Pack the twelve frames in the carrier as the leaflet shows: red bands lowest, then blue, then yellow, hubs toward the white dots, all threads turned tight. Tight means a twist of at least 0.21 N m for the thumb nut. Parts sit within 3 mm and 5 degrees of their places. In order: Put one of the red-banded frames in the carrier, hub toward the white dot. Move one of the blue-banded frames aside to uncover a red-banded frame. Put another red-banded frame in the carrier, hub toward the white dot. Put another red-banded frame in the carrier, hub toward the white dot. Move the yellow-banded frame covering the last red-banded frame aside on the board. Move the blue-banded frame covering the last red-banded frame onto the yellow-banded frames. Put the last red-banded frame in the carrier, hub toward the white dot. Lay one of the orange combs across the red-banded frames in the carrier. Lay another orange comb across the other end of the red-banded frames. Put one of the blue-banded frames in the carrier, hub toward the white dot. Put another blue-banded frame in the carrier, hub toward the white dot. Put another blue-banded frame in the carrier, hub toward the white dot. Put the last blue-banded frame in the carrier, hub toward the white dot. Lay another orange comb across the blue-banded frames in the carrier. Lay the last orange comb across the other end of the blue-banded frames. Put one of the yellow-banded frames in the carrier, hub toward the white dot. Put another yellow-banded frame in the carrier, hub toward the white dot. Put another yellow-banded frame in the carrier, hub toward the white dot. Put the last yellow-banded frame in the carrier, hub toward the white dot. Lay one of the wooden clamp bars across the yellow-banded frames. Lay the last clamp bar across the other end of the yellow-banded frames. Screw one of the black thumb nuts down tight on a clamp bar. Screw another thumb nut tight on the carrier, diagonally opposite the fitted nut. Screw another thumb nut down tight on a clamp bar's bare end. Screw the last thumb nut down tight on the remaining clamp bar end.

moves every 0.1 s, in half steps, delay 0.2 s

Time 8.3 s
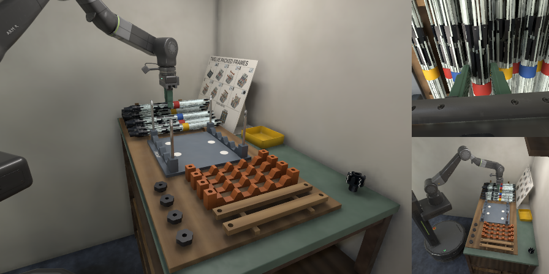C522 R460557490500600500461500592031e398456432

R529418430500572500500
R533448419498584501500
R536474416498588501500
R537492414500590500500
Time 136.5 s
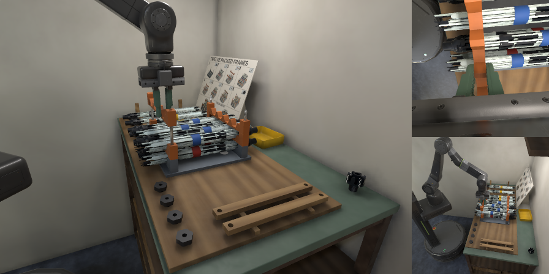C522 R471551400500600500591500541017e402431387

R498544499
R498522501
R498506501
hold
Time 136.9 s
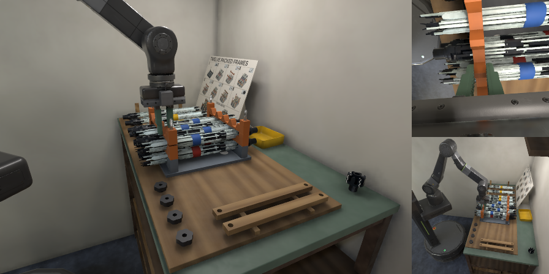C522 R471561400500600500591499541017e407435390

hold
R498500499500500500511
hold
hold
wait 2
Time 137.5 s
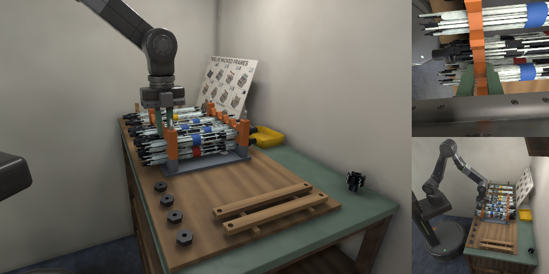C522 R471561400500600500591500542028e407435390

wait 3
R498482501
R498464501500500500509
R498452501
R497454503500498500500
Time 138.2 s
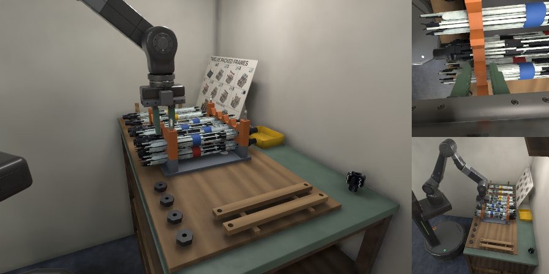C522 R471557400500600500591499541028e405434389

R499470519500484500500
R499488544500468500500
R499498577498446501500
R500500603500426500500
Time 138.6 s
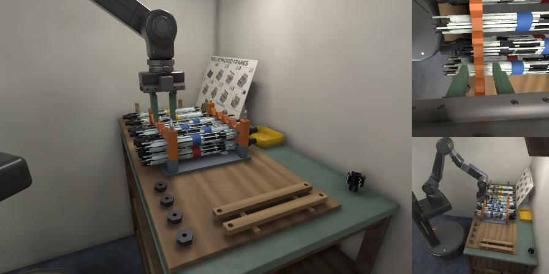C522 R471551405500600501585499552037e402432390

R501500622500414500500
R500500628500410500500
R500504632502408499500
R499512631502408499500
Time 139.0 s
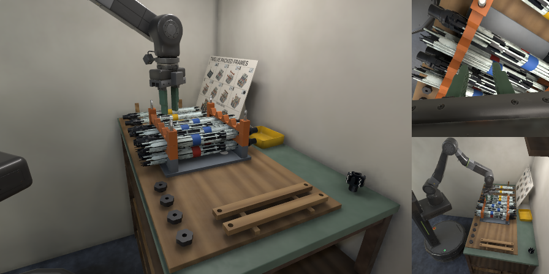C522 R471551430500600499539501592037e403437402

R498530620502412499500
R499550606502422499500
R500564579502444499500
R501568549502464499500
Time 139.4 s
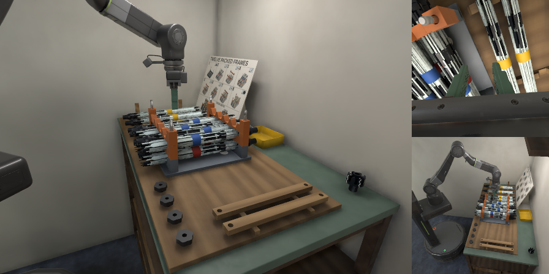C522 R472558457500600500475500597037e405448417

R499552521502482499500
R499530504
R498512499
hold
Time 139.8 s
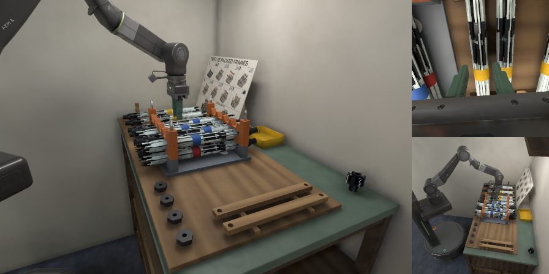C522 R472569464500600500458500591037e409456424

hold
hold
R498508499
R498520499
R498532499
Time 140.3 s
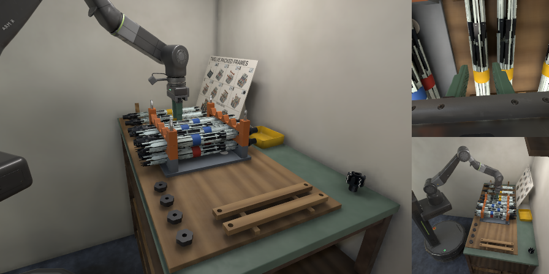C522 R472571464500600500459500591037e409456424

R498536499
R498532499
R500522500
R498514499
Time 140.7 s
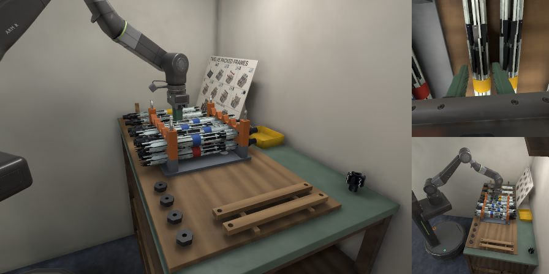C522 R472578464500600500459500591037e411460426

R498506499
hold
hold
R498498501499500498463
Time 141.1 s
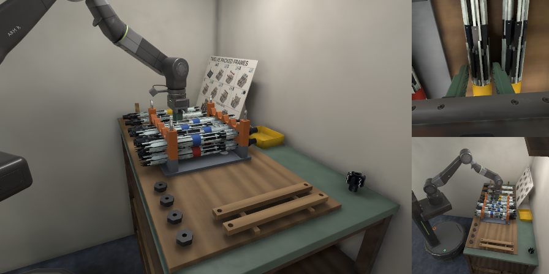C522 R472580464500600500459500591037e412461427

hold
hold
hold
hold
hold
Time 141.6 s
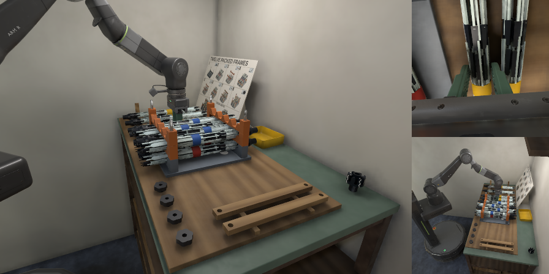C522 R472581464500600500459500591031e411461427

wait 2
R498482499
R498460499
R498430499
R498406499
R498388499
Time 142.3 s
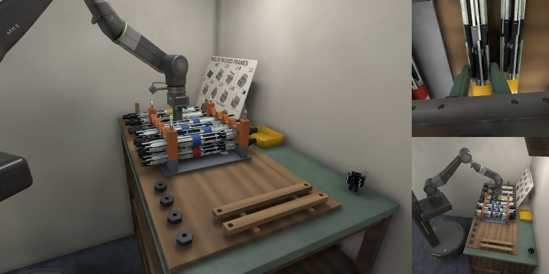C522 R472575464500600500459500591031e409457424

R498386499501502502500
R500390494501508502500
R503398489500516500500
R508424477500534500500
